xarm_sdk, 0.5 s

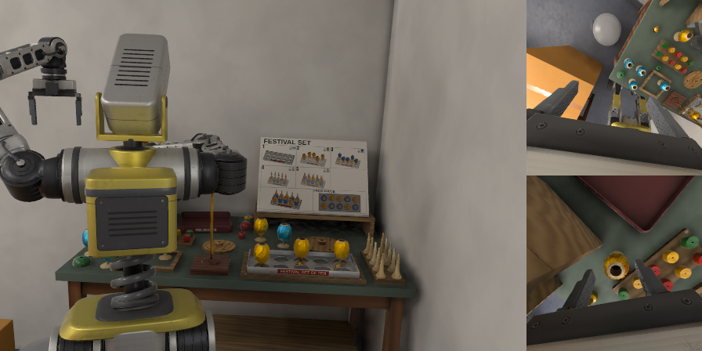R 597 -68 101, 12 -12 -99, -74 -68 0, 65. L 430 223 423, 0 0 -100, -2 -100 0, 110. Base. Camera -972 -19 547, 94 -27 -20, -27 -96 4
right.set_servo_cartesian([597.1, -68.0, 101.2, -179.8, -9.9, -47.5])
right.set_gripper_position(501)
left.set_servo_cartesian([429.7, 222.8, 423.1, 179.9, -0.1, -0.9])
left.set_gripper_position(850)
base.move(0.0, 0.0, 0.0)

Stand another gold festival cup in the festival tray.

right.set_servo_cartesian([595.3, -69.0, 48.4, -180.0, -9.8, -47.0])
right.set_gripper_position(331)
left.set_servo_cartesian([429.9, 222.7, 423.2, 179.9, -0.1, -0.9])
